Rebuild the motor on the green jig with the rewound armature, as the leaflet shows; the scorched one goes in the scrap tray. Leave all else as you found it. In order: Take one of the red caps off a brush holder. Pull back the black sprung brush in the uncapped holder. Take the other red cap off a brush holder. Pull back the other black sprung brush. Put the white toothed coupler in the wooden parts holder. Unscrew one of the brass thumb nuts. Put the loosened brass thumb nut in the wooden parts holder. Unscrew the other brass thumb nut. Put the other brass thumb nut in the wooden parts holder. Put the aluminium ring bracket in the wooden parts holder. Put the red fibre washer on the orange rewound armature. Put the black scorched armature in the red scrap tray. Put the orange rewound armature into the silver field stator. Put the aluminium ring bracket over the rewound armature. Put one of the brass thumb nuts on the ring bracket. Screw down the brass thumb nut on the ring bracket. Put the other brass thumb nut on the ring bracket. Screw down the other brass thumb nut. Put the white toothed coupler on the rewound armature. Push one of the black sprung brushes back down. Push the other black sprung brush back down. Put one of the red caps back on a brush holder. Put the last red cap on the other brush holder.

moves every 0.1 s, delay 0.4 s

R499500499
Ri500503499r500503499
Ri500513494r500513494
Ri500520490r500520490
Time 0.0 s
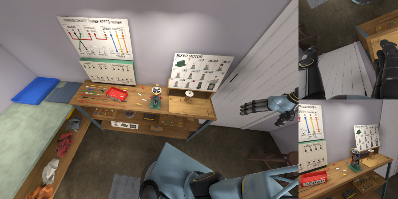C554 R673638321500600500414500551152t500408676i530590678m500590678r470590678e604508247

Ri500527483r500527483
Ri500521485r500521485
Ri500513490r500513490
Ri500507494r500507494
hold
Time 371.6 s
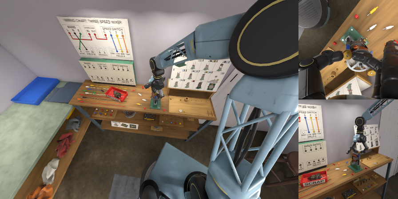C554 R514653375500600499448501585019t500476658i530605672m500519660r470603673e554515289

R499501499500490500500t500500499i500495503m500501500r500494504
R499501499500475500500t500499500i500496503
R499501499500461500500t500499500i500500501m500501500
R500501499501455500500t500498500i500499501m500501500
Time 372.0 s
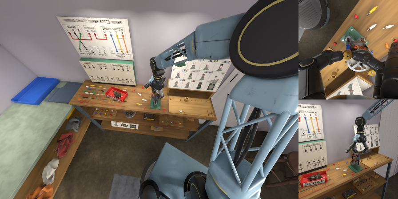C554 R514653375500600499448500585020t500476658i530614666m500520660r470611667e554515289

R500500499501453500500t500496500m500504500
R499500498500452500500m500505500
R499500498500452500500t500498500i500503498r500504497
R500501499500453500500i500508494m500502500r500511492
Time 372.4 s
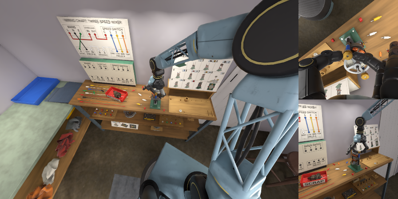C554 R514653375500600499422501562023t500475658i530611668m500521660r470606671e557516291

R500501498500453500500i500507495r500514490
R500501498500453500500i500506495r500512491
R500501498500456501500t500501500i500505496r500509493
R500500499500472501500i500507494
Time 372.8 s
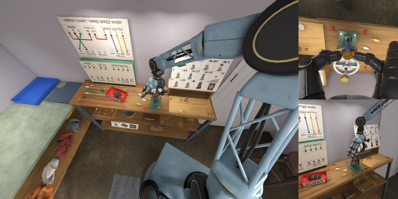C554 R514653374501600500400501496030t500472658i530610669m500525660r470606671e563517292

R500500499500490500500i500507494
Ri500505495
R499501499r500501499
hold
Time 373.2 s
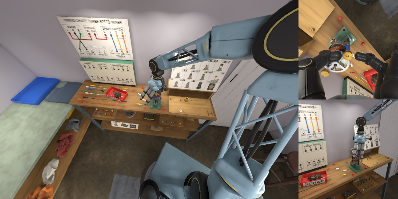C554 R514653374500600500425500433031t500472658i530617663m500526660r470621660e571519295

hold
R499500499500502500500t500503501m500496500
R499500499500504500500t500505501m500495500
R499500499500507500500t500501500m500499500
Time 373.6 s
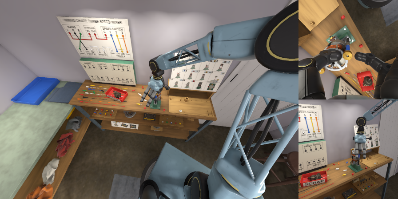C554 R514653374500600500432500427030t500472658i530623658m500526660r470624658e572519296

R500501499500512500500t500506497i500497503m500490495r500497503
R500501499500526500500t500513493i500495504m500479488r500493506
R499500499500540500500t500518489i500492506m500472482r500493506
R499499499500546499500t500513493i500492506m500480489r500492506
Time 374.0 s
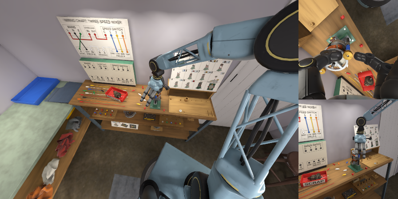C554 R514653374500600500430500429025t500474658i530624657m500523660r470625657e571519296

R500499499500547499500t500512495i500492506m500482491r500492506
R500499500500546500500t500509496i500492505m500486494r500492506
R500499500500546500500t500507497i500492505m500490496r500492505
R500500499500546500500t500505498i500492505m500493497r500492505
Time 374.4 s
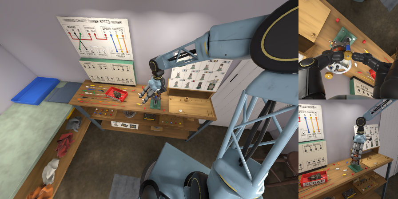C554 R514653374500600500409500460017t500478656i530619661m500518658r470619662e567518294

R500500499500546499500t500503499i500493504m500495498r500492505
R500500500500546499500t500502499i500493504m500497499r500492505
R500501500500542499500t500501499i500494503m500497499r500496502
R500501499501525500500i500498502m500498499r500501499
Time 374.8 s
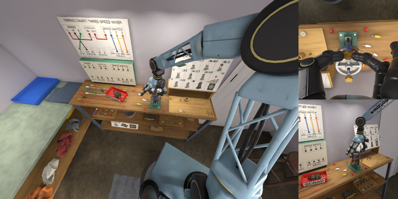C554 R514653375500600499402500519017t500478657i530610667m500519659r470611668e561516292

Ri500504499m500499500r500504497
R499500499500501500500t500501500i500508496m500500499r500507495
Ri500509495m500499500r500509495
R499501499i500509494m500499500r500509494
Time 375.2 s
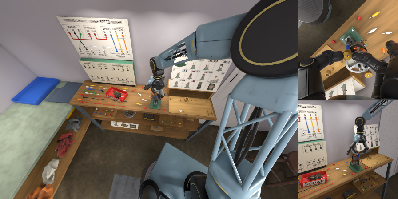C554 R514653375500600499442501581019t500477658i530601673m500519659r470600674e555515290

Rm500499500r500507496
R500501499500499500500i500502498r500502499
R499501499500496500500t500501500i500498502m500499500r500498502
R499501499500490500500t500499500i500496503m500501500r500495503
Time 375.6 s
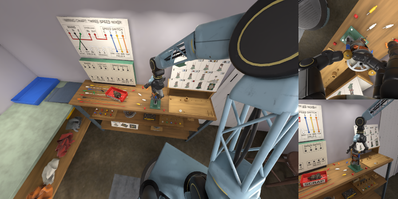C554 R514653375500600500448500586020t500476658i530608670m500520659r470608669e554515289

R499501499500475500500r500497502
R500501499500462500500t500499500m500502500
R500500499500455500500t500498500
R499500499500454500500t500496500m500504500
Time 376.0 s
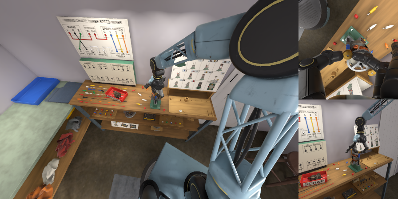C554 R514653375500600500446500584021t500476658i530613666m500520660r470613666e554515289

R499500499500454500500
R500501498500454500500t500498500i500507495r500506495
R500501498500453501500i500511492r500510492
R500501498500452501500i500512491r500511491
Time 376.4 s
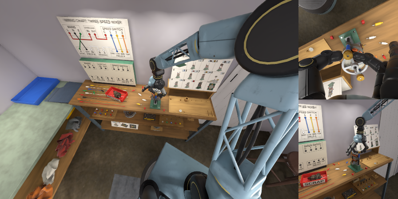C554 R514653375500600500412501548024t500475658i530609669m500522660r470610668e558516291

R500500499500453500500i500509493r500508493
R499500498500455500500t500501500i500505495r500505496
R499501499500470500500i500503497
R500501499i500502498r500502499
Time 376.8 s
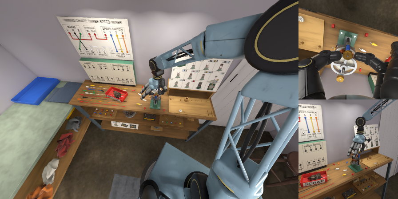C554 R514653374500600500402500481030t500472658i530615665m500525660r470615665e565517293

Ri500505496
hold
Rt500501500i500502498m500499500
R500500499500502500500t500505500m500495500
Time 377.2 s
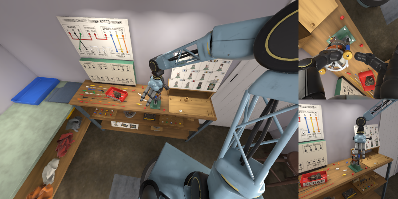C554 R514653374501600500431500428030t500472658i530621660m500525660r470624657e571519296

R500500499500504500500t500505498i500498502m500491497r500499501
R500500499500507500500t500501500i500500499m500499500r500500499
R499501499500511500500m500499500
R499501499501524500500t500507497i500498502m500488495r500498502
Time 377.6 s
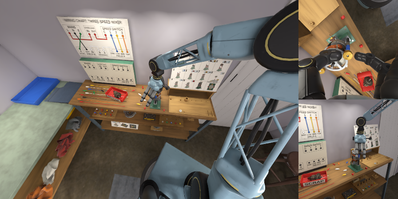C554 R514653374501600500431500427029t500472658i530625657m500525660r470625657e571519296

R499500499501538500500t500514493i500497503m500477488r500497503
R500500499500546500500t500515492i500494505m500477486r500494505
R500500500500547500500t500513494i500491507m500481490r500491507
R500499500500547499500t500509496i500491507m500486494r500491507
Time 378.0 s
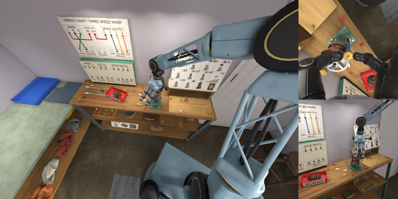C554 R514653374500600500424500435023t500475658i530622660m500521660r470622660e570519296

R500499499500546499500t500506498i500493505m500491497r500493505
R500500499500546500500t500504498m500493497
R501500499500546500500t500503499m500495498
R501500499500546500500t500502499m500496498
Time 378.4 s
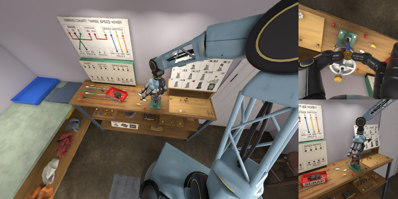C554 R514653374500600500400500492017t500478657i530615665m500517658r470615665e564517293

R500500499500543500500i500503498m500497499r500503498
R500500499500527500500t500501499i500506496r500506496
Ri500508494m500498499r500508494
R500501499500501500500t500501500i500507494r500508494
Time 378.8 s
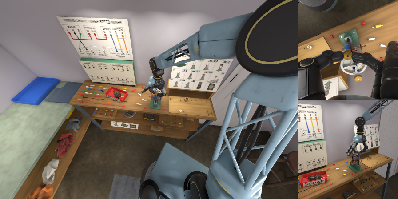C554 R514653375500600499418500557018t500477657i530607671m500519660r470607671e557516291

Ri500507495r500507495
Rt500501500i500505496m500499500r500505496
R500501499500497499500i500502499r500499500
R500501499500491500500t500500499i500498501m500501500r500496503
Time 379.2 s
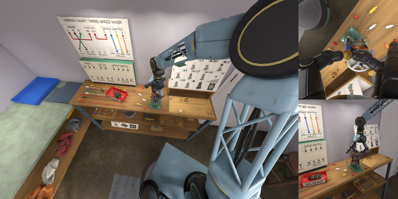C554 R514653375500600499448500585020t500476658i530611668m500519660r470611668e554515289

R499501499500476500500t500499500r500495504
R500500499500462500500m500501500r500495504
R499500499500455500500t500498500m500501500r500499501
R499500498500454501500t500496500m500503500
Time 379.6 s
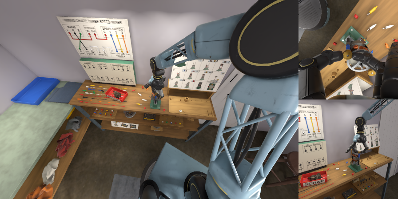C554 R514653375500600499447501585020t500476658i530613667m500519660r470615665e554515289

R499501498500454501500t500495499m500504499
R500501498501454500500t500497500i500504497m500504500r500505496
R499501499501453500500t500499500i500508494r500508494
R499500498500453500500t500501500i500510492r500510492
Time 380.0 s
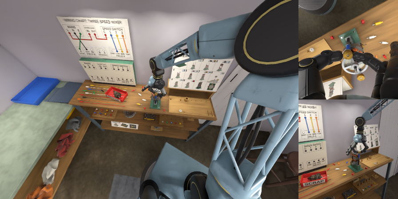C554 R514653375501600499413501550023t500475658i530611668m500521660r470610669e558516291

R500500499500453500500i500509493
R500501498500454500500i500506495r500508493
R500501498500468500500r500505496
Rr500505496
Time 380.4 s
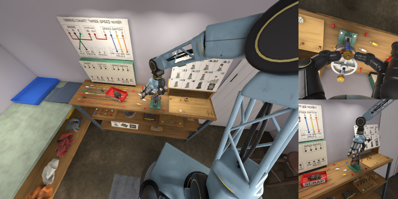C554 R514653374500600500402501482031t500471658i530615665m500525660r470613667e565517293

R499500499500498500500i500502498r500505496
Ri500503497
hold
Rt500501501m500499500
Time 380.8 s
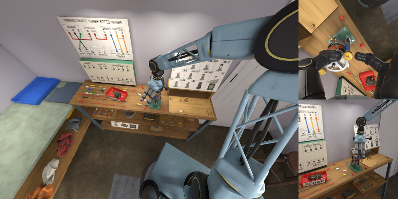C554 R514653374501600500430501428030t500472657i530623659m500525660r470620661e571519296

R499500499500502500500t500504501m500495500
R499501499500504500500t500505500i500503497
R500501499500507500500t500502499m500497499
R500500499500510500500t500508496i500500499m500488494r500496504
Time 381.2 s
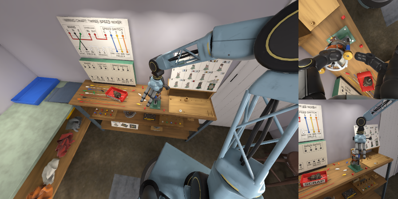C554 R514653374501600500432501427030t500472657i530622659m500525660r470624657e571519296

R499500499500522500500t500514493i500497503m500479488r500493506
R499500499500538500500t500515492i500494505m500477486r500493506
R500500500500546500500t500514494i500493505m500480489r500492506
R500500500500547500500t500510496i500492505m500484492r500492506
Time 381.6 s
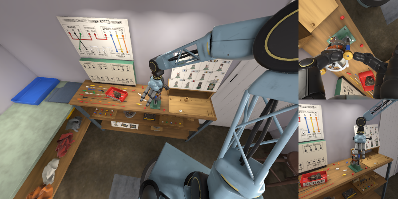C554 R514653374501600500428500431023t500475658i530621660m500521660r470625657e571519296

R500499499500546499500t500507497i500494504m500488495r500492506
R500500499500546499500t500505498i500492505m500492497r500492505
R500500500500546500500t500503499i500492505m500494498r500492505
R500500500500546500500t500502499i500493504m500496498r500493504
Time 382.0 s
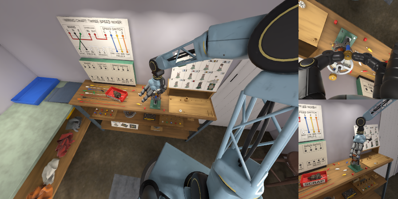C554 R514653374500600500404500473017t500478656i530615665m500518658r470617663e566518294

R500501500500546500500t500501500m500497499r500494503
R500501499500544499500i500499500m500498499r500497501
R500500499500529499500i500502498m500499499r500501499
R499501499501511500500t500501500i500506496r500506496
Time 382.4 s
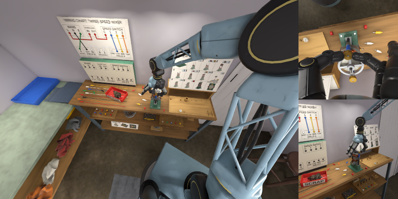C554 R514653375500600499409500541018t500478657i530605672m500519660r470607671e559516291

Ri500509495m500499500r500509495
Ri500509494r500509494
Ri500508495r500508495
Ri500507495r500506496
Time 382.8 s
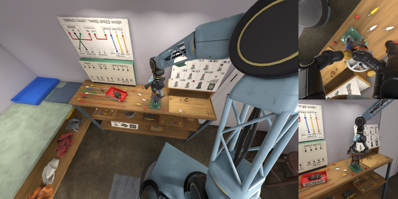C554 R514653375500600499447501585020t500477658i530602673m500520660r470602673e554515289

R499501499500499500500t500501500i500502499m500499500r500502499
R499501499500496500500t500501500i500496503m500499500r500496502
R499501499500486500500t500499500m500501500r500495503
R499501499500470500500
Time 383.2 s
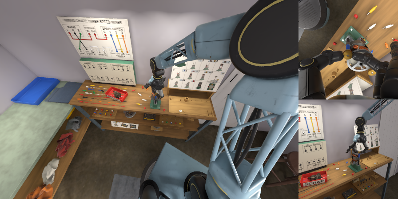C554 R514653375500600500448500585020t500477658i530612667m500520660r470612667e554515289

R500501499500459500500t500498500m500502500
R500501499500455500500m500502500
R499500499500454500500t500496500m500504500
R499500499500454500500
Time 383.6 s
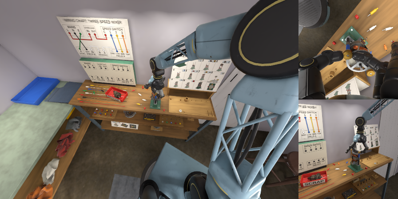C554 R514653375500600500440500580021t500476658i530612667m500520660r470611667e555515289

R500500498500453500500t500498500i500506495r500507495
R500501498500452500500i500510492r500510493
R500501498500452500500i500511492r500510493
R500501498500453500500i500508494r500508494
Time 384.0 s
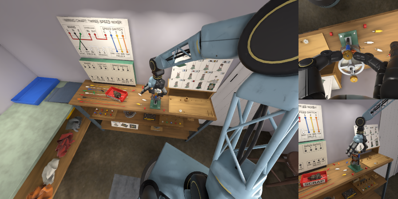C554 R514653374500600500407500536025t500474658i530611668m500522660r470610668e560516292

R500501499500459501500i500504496
R499500499500476501500i500502498
R499500499r500501499
hold
